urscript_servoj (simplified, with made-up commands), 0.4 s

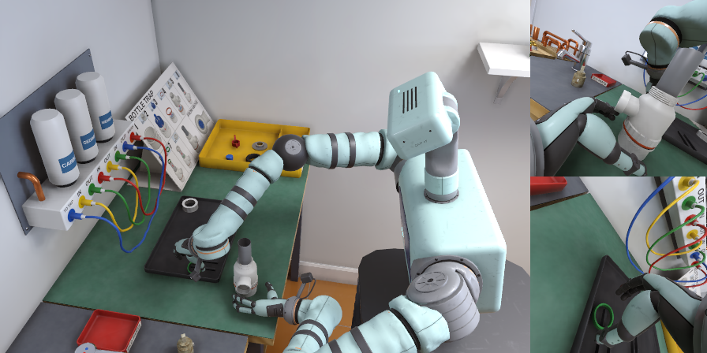R joints 110 16 -111 59 -133 92 -112, 640 -50 38, -5 -26 -96, 88 -46 8, 62, tips 12 2 105, 18 77 106, 3 76 106. L joints 72 43 -101 124 121 102 -24, 469 21 27, 54 -78 -32, -83 -56 0, 80, tips 13 7 104, 17 -86 105, 4 -85 105. Torso joints 182. Base. Camera 343 818 991, 9 -80 -60, -99 -11 0
right: servoj([1.9131, 0.2720, -1.9443, 1.0239, -2.3260, 1.6118, -1.9492])
right: rq_move(59)
right: set_thumb([0.012, 0.002, 0.105])
right: set_index([0.018, 0.077, 0.106])
right: set_middle([0.003, 0.076, 0.106])
left: servoj([1.2533, 0.7471, -1.7658, 2.1614, 2.1204, 1.7814, -0.4180])
left: rq_move(2)
left: set_thumb([0.013, 0.007, 0.104])
left: set_index([0.017, -0.086, 0.105])
left: set_middle([0.004, -0.085, 0.105])
set_torso([0.182])
set_base([0.000, 0.000, 0.0000])

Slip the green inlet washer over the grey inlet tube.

right: servoj([1.8757, 0.2587, -1.9527, 0.9999, -2.3267, 1.5907, -1.9449])
right: rq_move(92)
right: set_thumb([0.012, 0.007, 0.105])
right: set_index([0.018, 0.071, 0.106])
right: set_middle([0.003, 0.069, 0.106])
left: set_thumb([0.013, 0.008, 0.104])
left: set_index([0.017, -0.087, 0.105])
set_base([0.000, 0.000, -0.0001])
